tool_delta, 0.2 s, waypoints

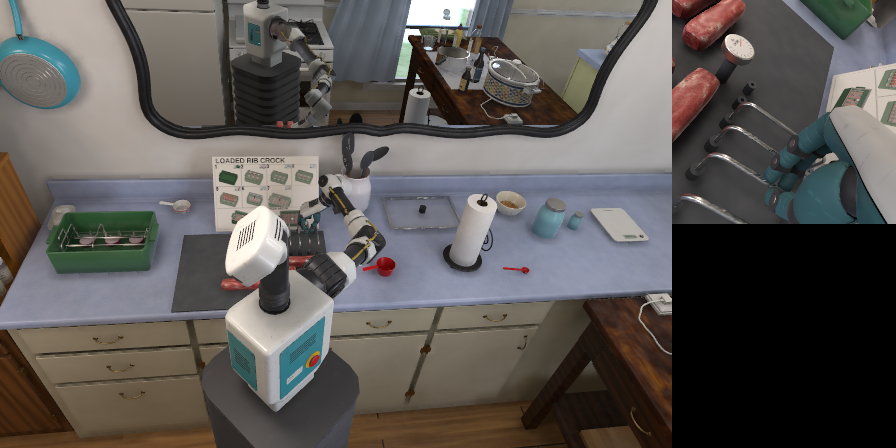R -18 1223 1334, -3 100 -1, -99 -3 -12, 1, tips 15 37 124, 24 53 126, 7 54 126, -10 41 60, -22 41 54. Base. Camera 1312, 5 66 75, 100 -7 0

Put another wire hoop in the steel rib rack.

R501501479500500500499t501507498i499497499m500497499r500500500l500500500 B500500500
